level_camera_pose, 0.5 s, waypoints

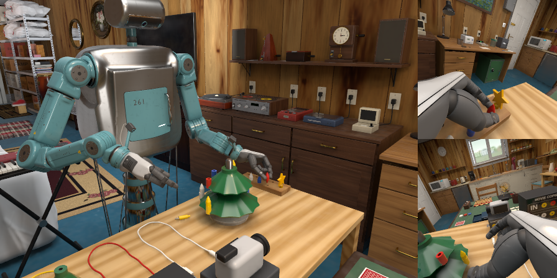R -117 362 797, 75 57 33, 40 0 -92, 41, tips 16 8 124, 15 86 125, 6 43 74. L 210 469 1056, 37 57 -73, -89 0 -45, 2, tips 15 -34 124, 16 -59 126, 6 -44 68. Base. Camera 1345, 0 29 96, 100 2 0
R471590449575557533540500408041t500500500i500500500m500500500 L553617514537557427411500455002t500500500i500500500m500500500 B500500500

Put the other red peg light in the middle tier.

R471590449575557533541500409042m500500499 L535602505537558427411500455000t502486496i502514495m500500495
